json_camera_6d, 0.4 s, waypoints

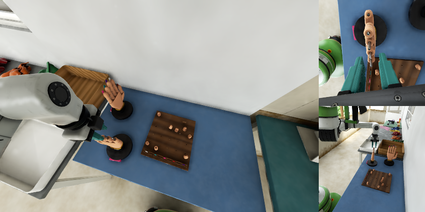R -213 96 382, 0 51 86, 3 -86 51, 28. Base. Head 10 59. Camera 1439, 0 -52 -86
{"arm": {"position": [-0.213, 0.096, 0.382], "rotation": [-0.999, -0.027, 0.018, 0.032, -0.860, 0.510], "gripper": 0.028}, "base": [0.000, 0.000, 0.000], "head": [0.173, 1.029]}

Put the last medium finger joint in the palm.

{"arm": {"position": [-0.069, 0.131, 0.418], "rotation": [-0.937, 0.300, -0.177, -0.349, -0.803, 0.484], "gripper": 0.028}, "base": [0.000, 0.000, 0.000], "head": [0.171, 1.028]}
